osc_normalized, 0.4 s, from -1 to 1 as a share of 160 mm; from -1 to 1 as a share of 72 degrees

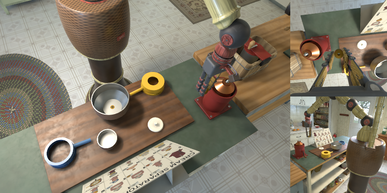R 761 -71 260, -1 0 -100, -42 -91 1, 31. Base. Camera 847 -585 907, -32 42 -85, 76 64 3

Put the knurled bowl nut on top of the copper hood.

[0.216, 0.562, 0.025, -0.002, 0.001, 0.049, 0.99, 0.000, 0.000, 0.000]
